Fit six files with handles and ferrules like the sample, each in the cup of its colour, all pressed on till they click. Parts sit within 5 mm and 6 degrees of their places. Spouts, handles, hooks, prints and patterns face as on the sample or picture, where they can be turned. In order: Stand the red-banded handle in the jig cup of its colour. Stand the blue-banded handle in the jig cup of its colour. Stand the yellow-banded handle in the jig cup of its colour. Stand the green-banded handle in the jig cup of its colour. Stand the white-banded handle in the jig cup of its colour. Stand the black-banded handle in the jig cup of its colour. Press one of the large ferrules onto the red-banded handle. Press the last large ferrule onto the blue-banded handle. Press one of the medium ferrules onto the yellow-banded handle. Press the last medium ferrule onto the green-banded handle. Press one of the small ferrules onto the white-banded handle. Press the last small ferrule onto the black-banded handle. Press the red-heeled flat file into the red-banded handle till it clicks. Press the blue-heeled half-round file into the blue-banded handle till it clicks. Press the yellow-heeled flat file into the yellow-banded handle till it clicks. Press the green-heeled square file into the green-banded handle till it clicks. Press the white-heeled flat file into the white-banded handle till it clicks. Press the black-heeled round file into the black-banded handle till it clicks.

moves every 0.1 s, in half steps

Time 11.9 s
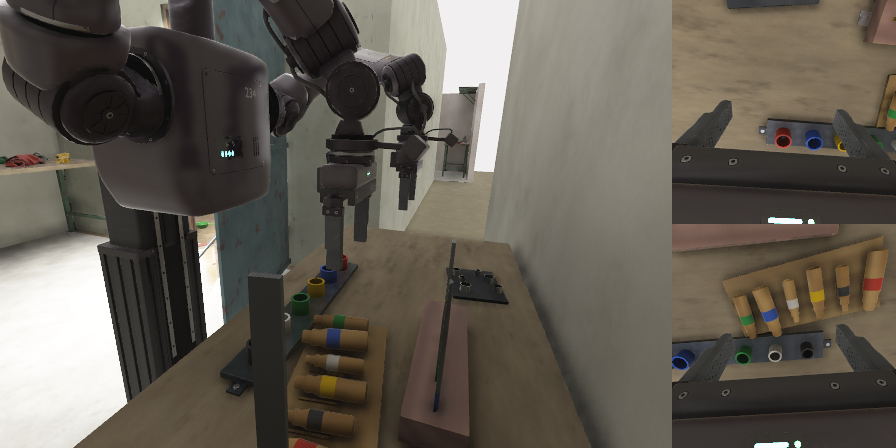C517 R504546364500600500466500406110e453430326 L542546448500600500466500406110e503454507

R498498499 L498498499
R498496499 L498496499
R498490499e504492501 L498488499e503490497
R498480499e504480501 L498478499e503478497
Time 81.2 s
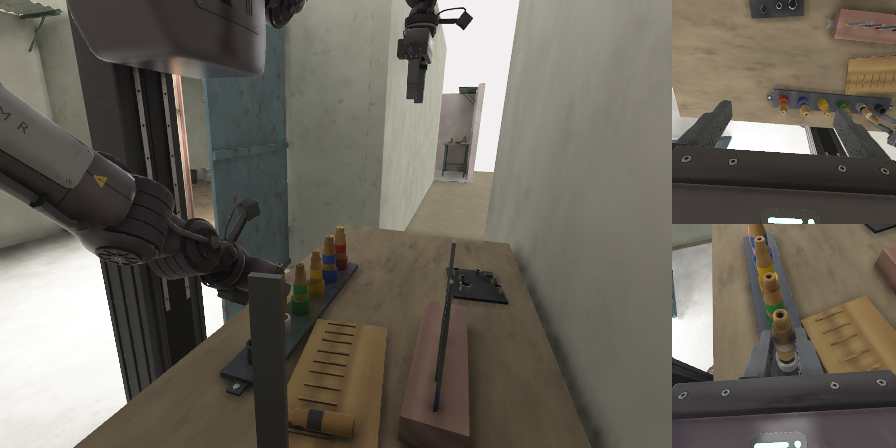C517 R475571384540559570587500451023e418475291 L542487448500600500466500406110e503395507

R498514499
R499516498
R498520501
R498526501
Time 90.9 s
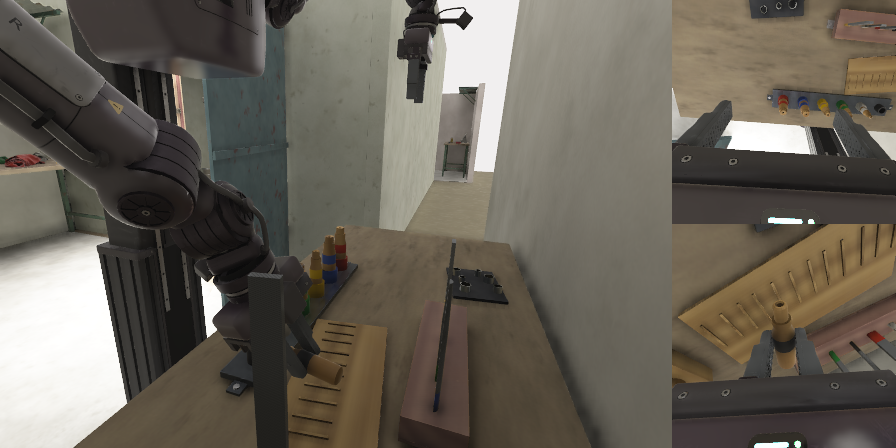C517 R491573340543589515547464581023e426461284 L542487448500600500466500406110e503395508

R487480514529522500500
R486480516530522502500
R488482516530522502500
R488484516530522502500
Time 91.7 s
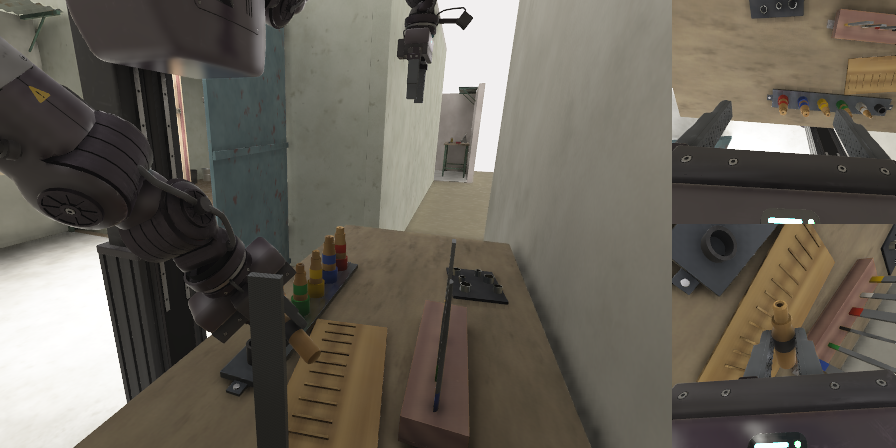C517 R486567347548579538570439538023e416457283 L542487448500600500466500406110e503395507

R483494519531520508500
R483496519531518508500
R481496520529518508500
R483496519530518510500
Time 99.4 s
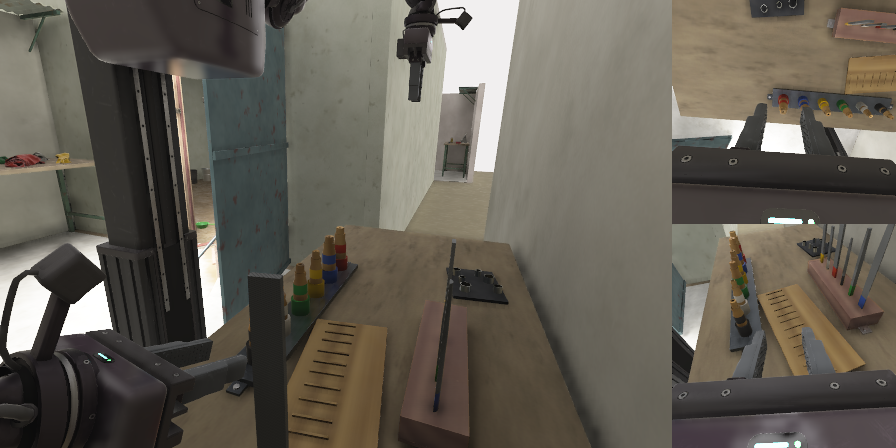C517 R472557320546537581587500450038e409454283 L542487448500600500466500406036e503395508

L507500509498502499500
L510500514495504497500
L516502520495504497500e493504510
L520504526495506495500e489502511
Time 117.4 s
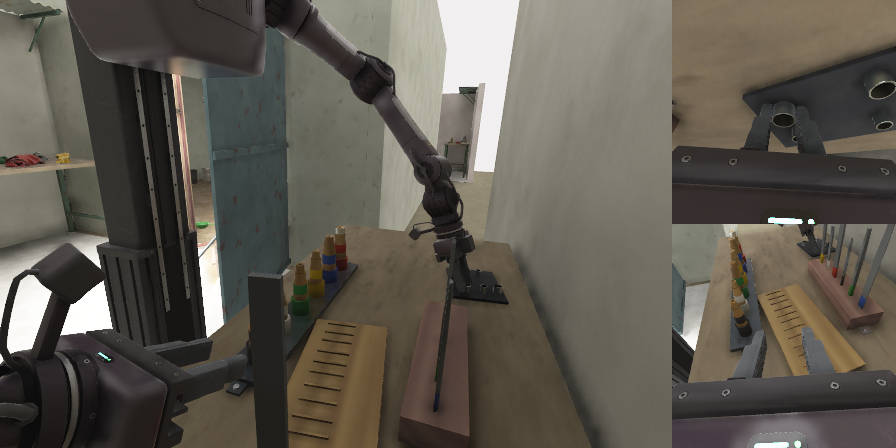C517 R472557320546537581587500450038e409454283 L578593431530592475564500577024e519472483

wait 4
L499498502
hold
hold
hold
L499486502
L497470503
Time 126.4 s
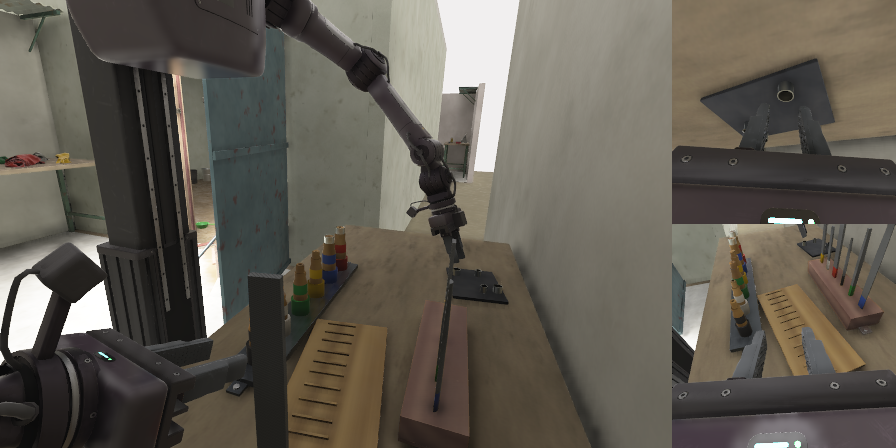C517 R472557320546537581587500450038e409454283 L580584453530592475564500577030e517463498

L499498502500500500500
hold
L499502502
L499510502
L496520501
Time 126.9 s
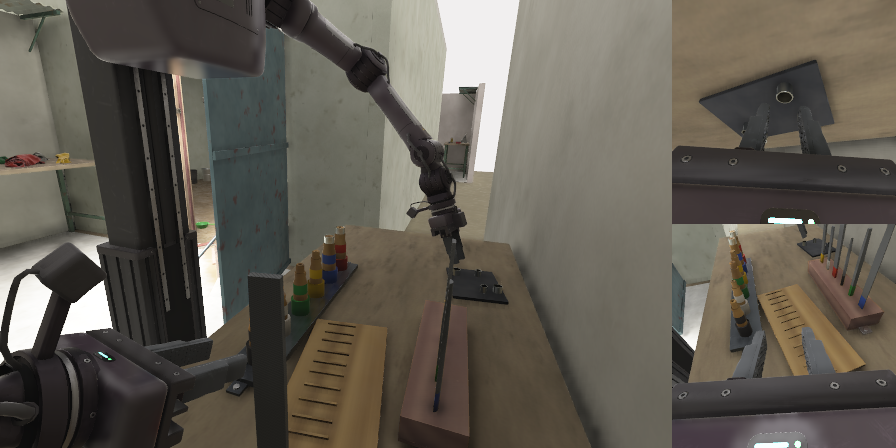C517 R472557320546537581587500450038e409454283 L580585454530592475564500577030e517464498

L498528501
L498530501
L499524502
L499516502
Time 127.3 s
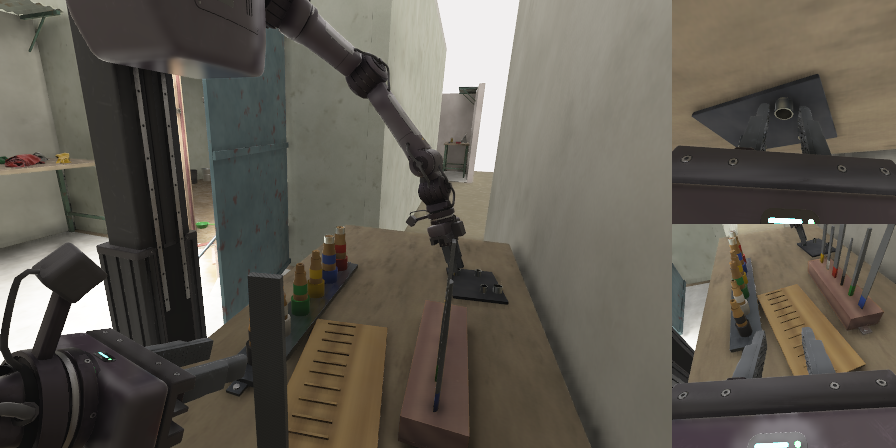C517 R472557320546537581587500450038e409454283 L580591454530592475564500577030e517468494

L498510501
L499504502
hold
L498500501
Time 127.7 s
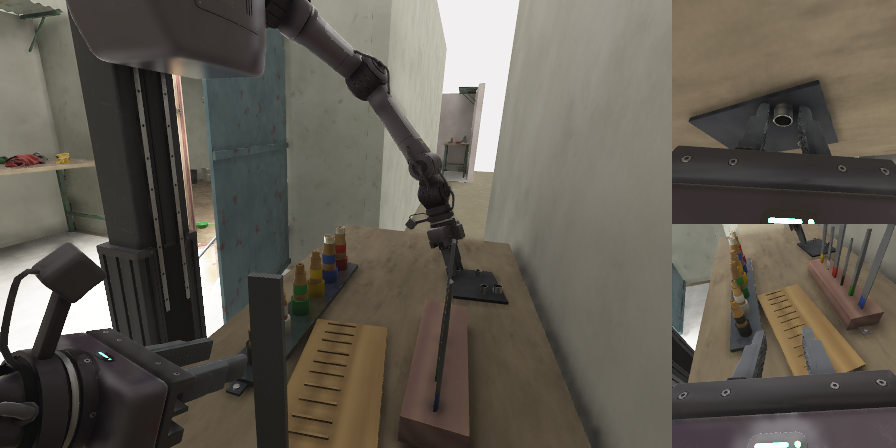C517 R472557320546537581587500450038e409454283 L580593454530592475564500577030e517469493

L498500501500498500469
hold
L498498501500500500500
hold
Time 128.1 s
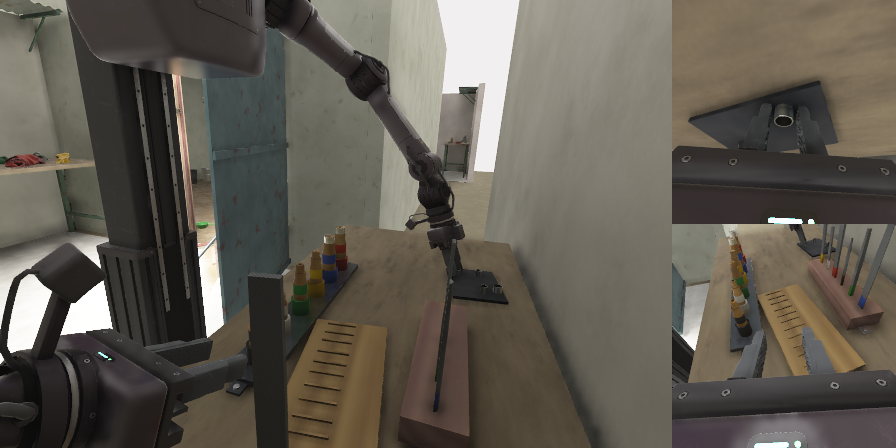C517 R472557320546537581587500450038e409454283 L580593454530592475564500577020e517469493

hold
hold
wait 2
L499486502
L496472501
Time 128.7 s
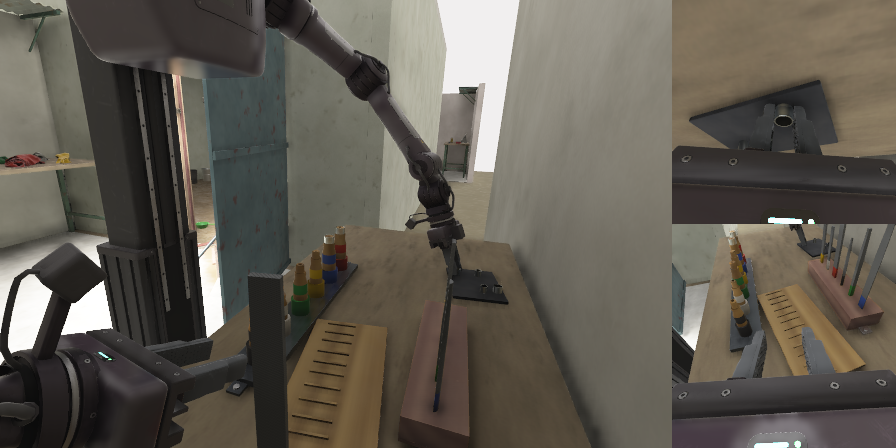C517 R472557320546537581587500450038e409454283 L580592454530592475564500577019e517468493

L485456498500502500500
L467450493500504500500e498458538
L444452485500506500500
L423462478500508500500
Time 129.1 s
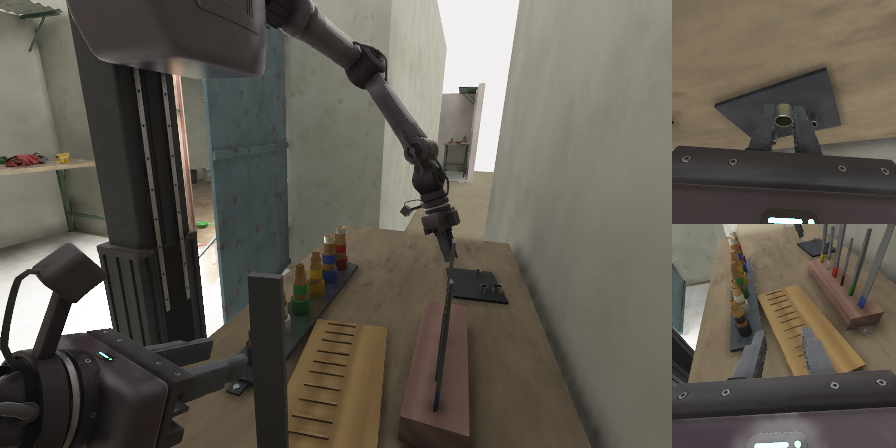C517 R472557320546537581587500450038e409454283 L573582452530592475566500575019e515460502

L408470474500510500500
L398474470499512502500
L394478470499512502500
L394478470500510500500
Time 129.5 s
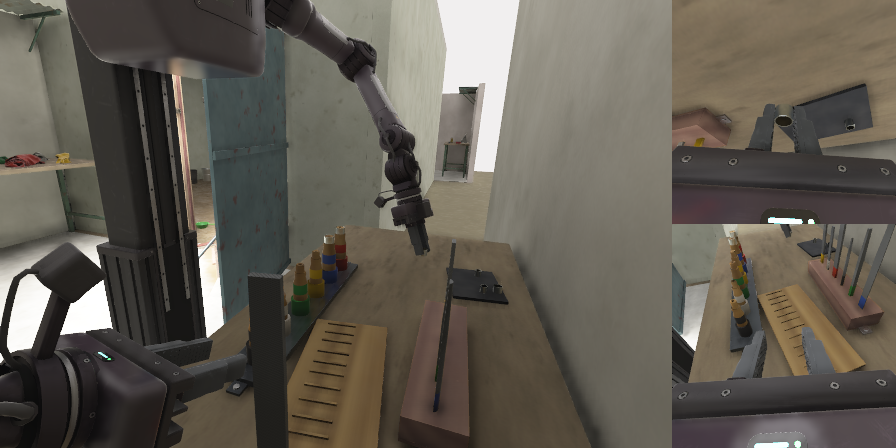C517 R472557320546537581587500450038e409454283 L551576445527592472572500570019e510455511

L394476470500510500500
L394476470500512500500
L394478472500512500500
L394478472498512501500e491498507
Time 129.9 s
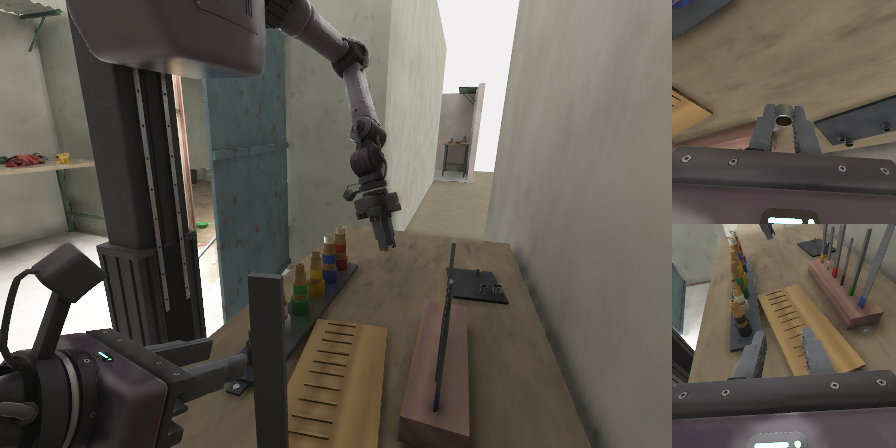C517 R472557320546537581587500450038e409454283 L528571439525592471577500563019e506454515

L396476471498512501500
L396476469500510500500
L394478470500510500500
L396478471500512500500
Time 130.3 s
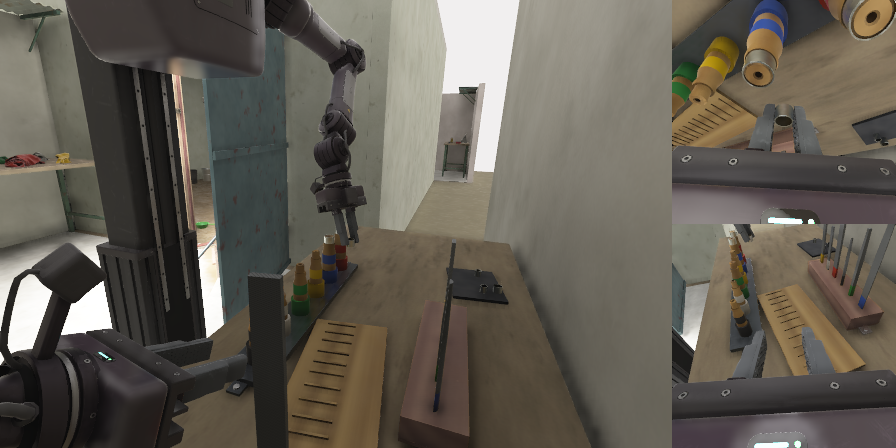C517 R472557320546537581587500450038e409454283 L505566432522592468582500557019e504455516

L406480475498510501500
L419482479498508501500
L442486485500506500500
L467492493499504498500
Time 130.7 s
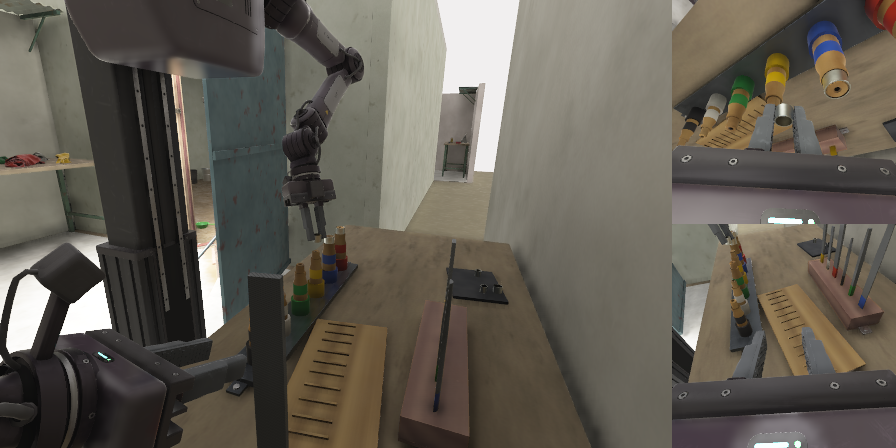C517 R472557320546537581587500450038e409454283 L488562427520592467586500551019e503460515

L485498498
hold
L497500503
hold
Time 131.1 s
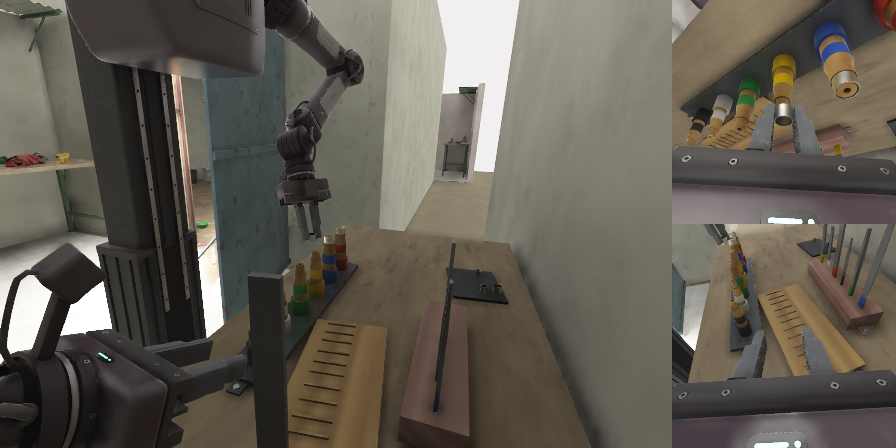C517 R472557320546537581587500450038e409454283 L486562426520592466586500551019e503461514

L498500501
L504504493
L508506483
L509508479
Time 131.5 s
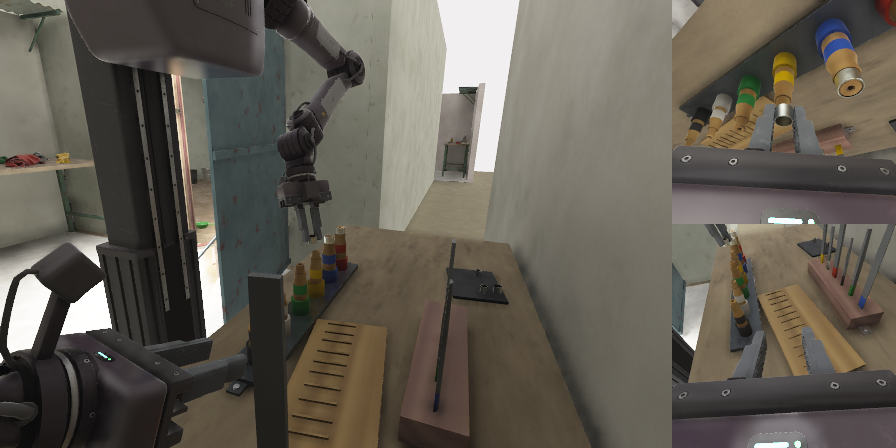C517 R472557320546537581587500450038e409454283 L487562425520592466586500551019e504463513

L507510481
L506510490
L501510498
L498512501
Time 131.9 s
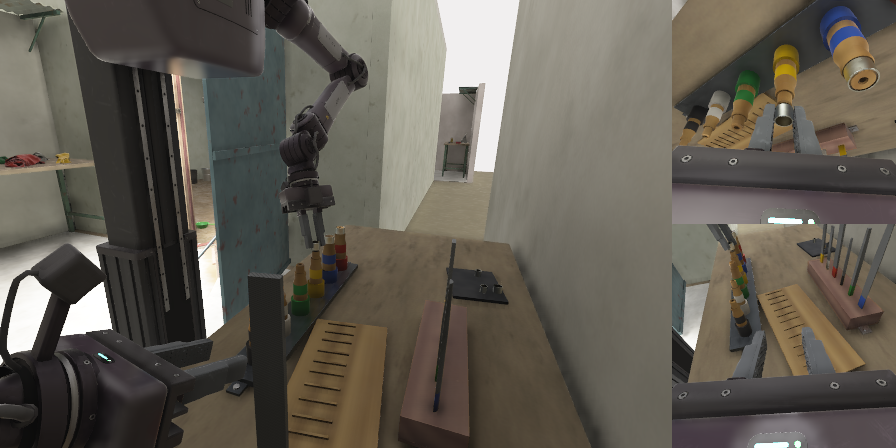C517 R472557320546537581587500450038e409454283 L488565421520592466586500551019e506465510

L498516501
L499520502e509508487
L499522502
L501524502
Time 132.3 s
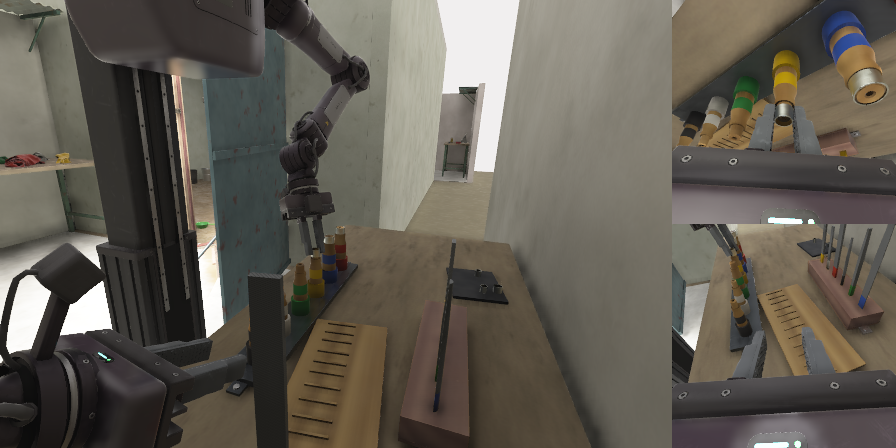C517 R472557320546537581587500450038e409454283 L488569421520592466586500551019e507467507

L499524502
L498528507
L496532507
hold
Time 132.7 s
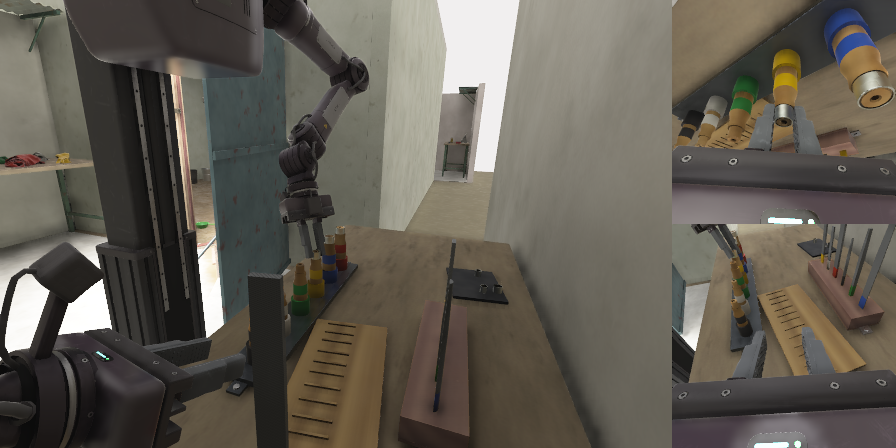C517 R472557320546537581587500450038e409455283 L489570420522591465586499551019e507468507

L496528507
L496516507
L496504507
L496492507
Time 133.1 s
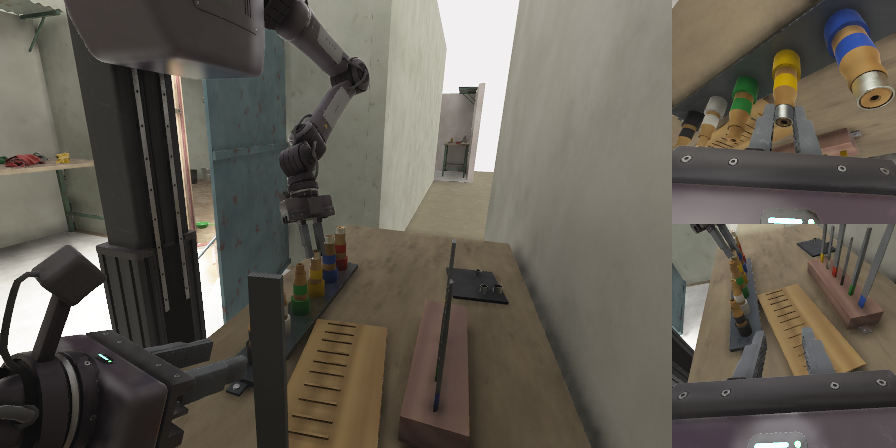C517 R472557320546537581587501450038e409455283 L489570420521591465586500551019e507468507

L495484505
L495486505
hold
L495498505
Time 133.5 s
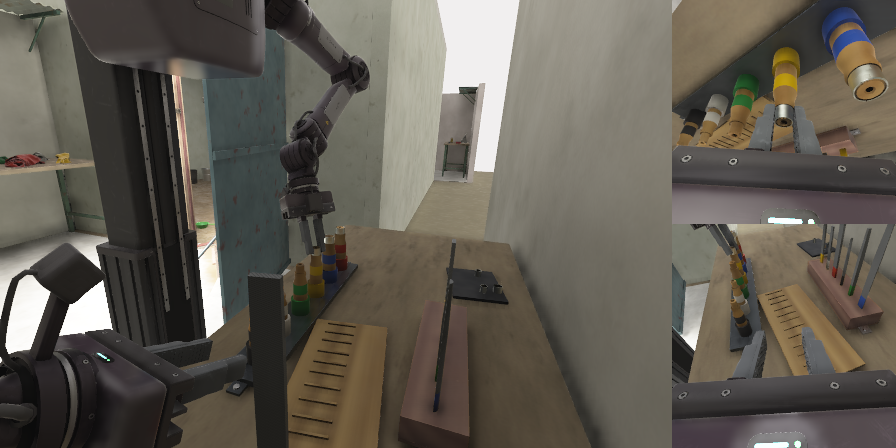C517 R472557320546537581587500450038e409454283 L489568421521592466586500551019e507467508

hold
hold
L495506504
L495512505
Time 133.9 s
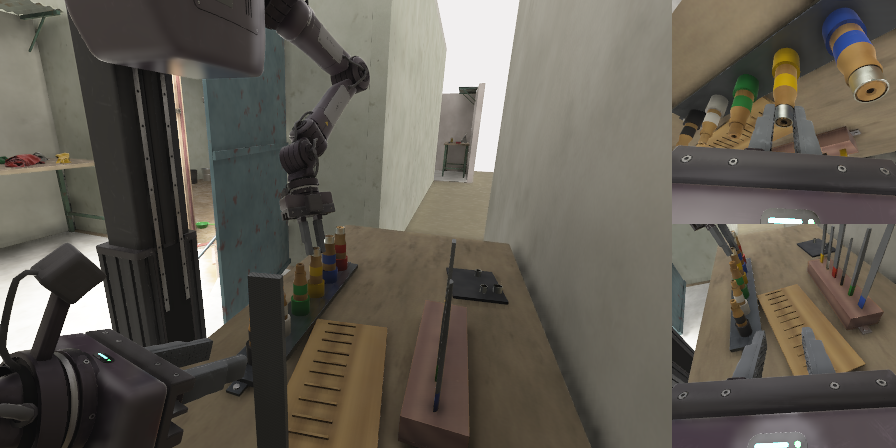C517 R472557320546537581587500450038e409454283 L489568421521592466586500551019e507467508

L495512505
L495510505501500502515
hold
hold
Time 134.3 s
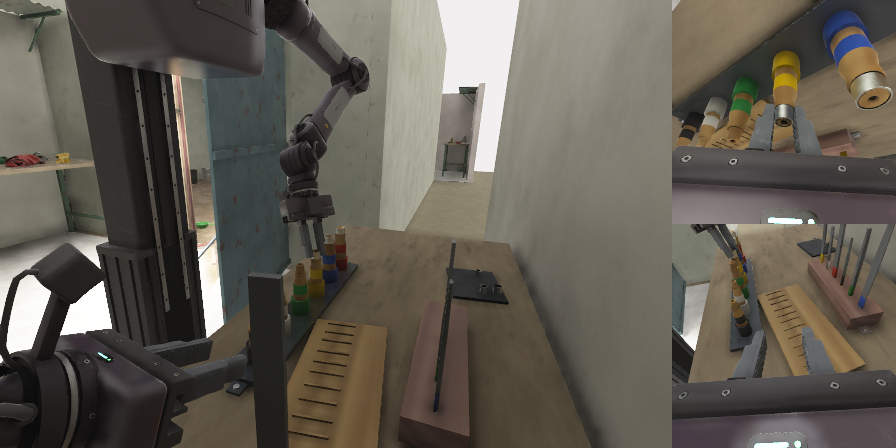C517 R472557320546537581587500450038e409454283 L488570421520592466586500551023e507468507

hold
hold
L500500500
L500498500
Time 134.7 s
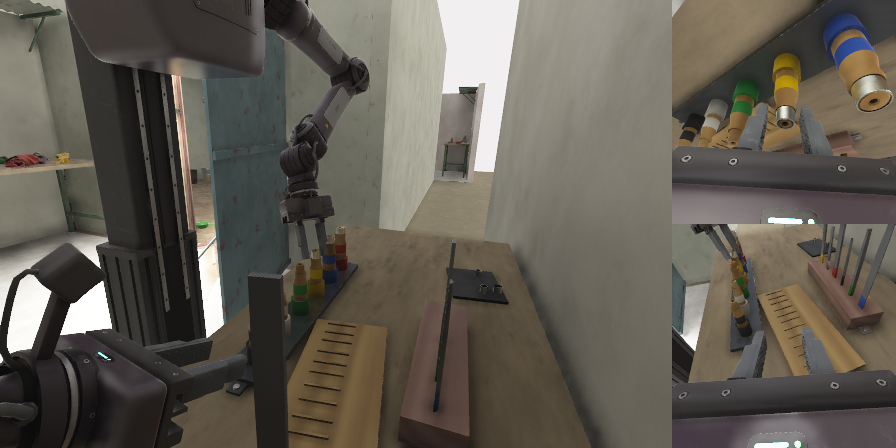C517 R472557320546537581587500450038e409454283 L488570421520592466586500551034e507468507

L499486502
L501474504
L509462504500498500500
L522456504500494500500
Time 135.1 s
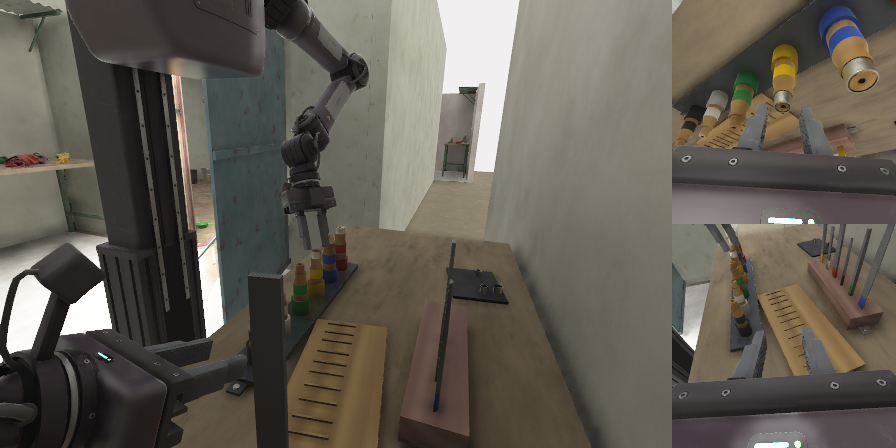C517 R472557320546537581587500450038e409454283 L490564421520592466586500552034e506465509

L545470506502490501500
L569492508502484501497
L592510509502480501500
L603522511501476502500
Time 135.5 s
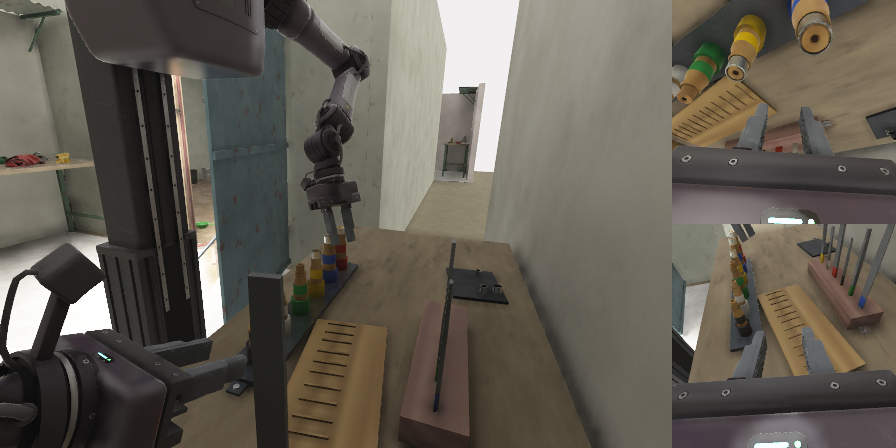C517 R472557320546537581587500450038e409454283 L507563422523593471578500563031e507460511

L607524509501474502500
L607524511502474501500e522502475
L607524511502474501500e525502472
L607524509500476500500
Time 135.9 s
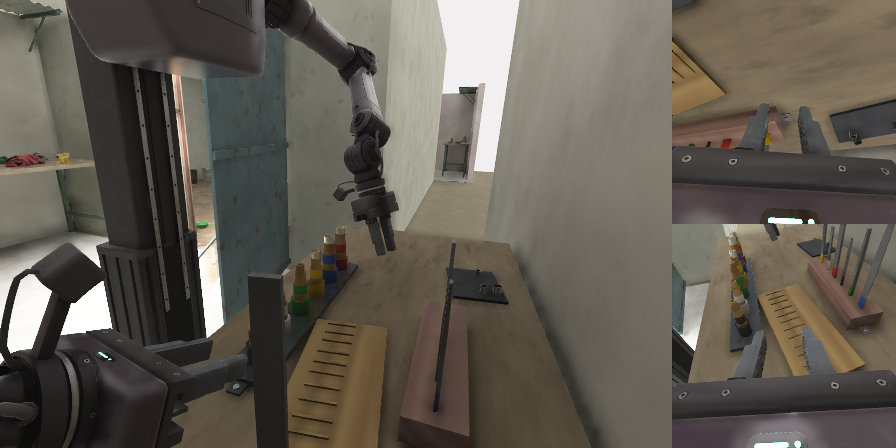C517 R472557320546537581587500450038e409454283 L531569424527593477564500577031e511460507

L607524509500476500500
L607524511502474499500
L607524511501474498500
L607524511499474498500
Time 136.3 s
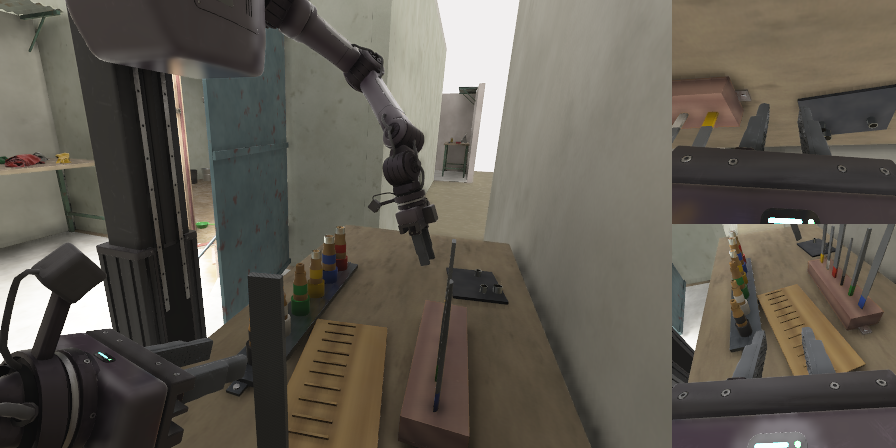C517 R472557320546537581587500450038e409454283 L555575426532593483548500588031e515464500

L607524511499474498500
L607524511499476498500
L607524509499476496500
L605522510499474496500
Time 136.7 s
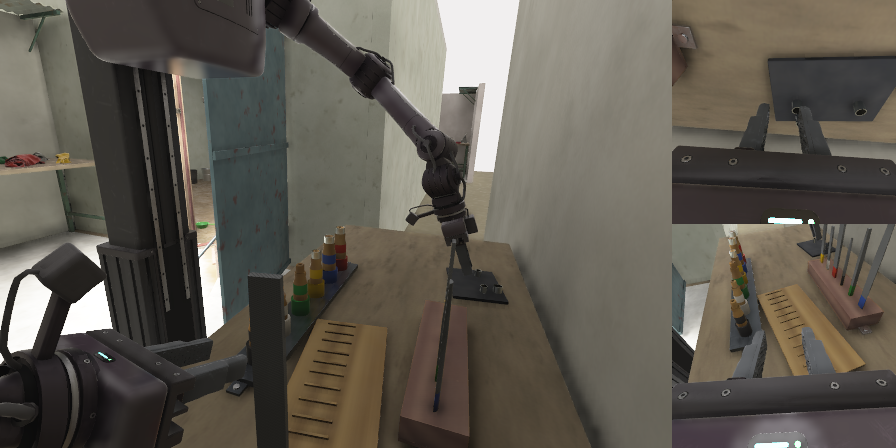C517 R472557320546537581587500450038e409454283 L579581428535593489530500595031e519469488

L594520511499478496500
L582516510499482496500
L558510508501486498500
L533506505501492498500
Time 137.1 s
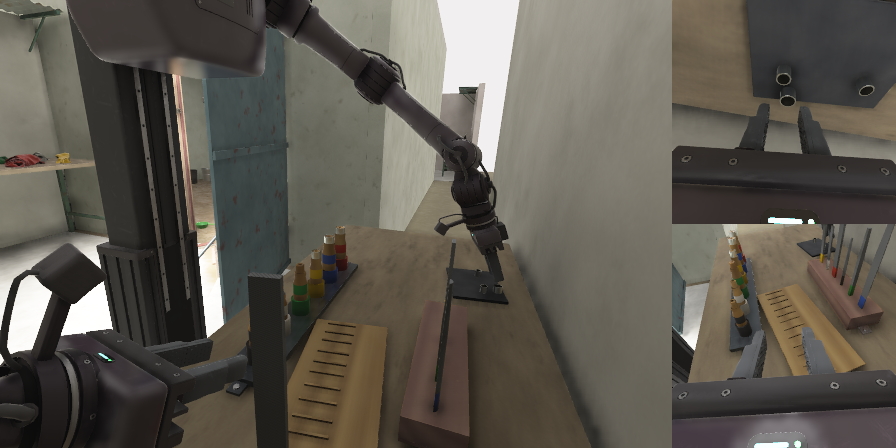C517 R472557320546537581587500450038e409454283 L595584429538592493518500598031e522473473

L514502504499496498500
hold
hold
hold
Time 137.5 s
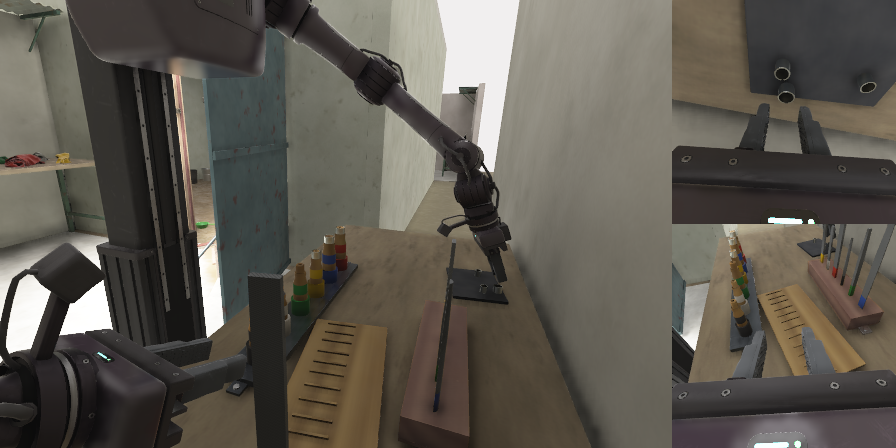C517 R472557320546537581587500450038e409454283 L596584430538592493517500599031e522474471

L499508504
L499520504
L497526505
L497526505
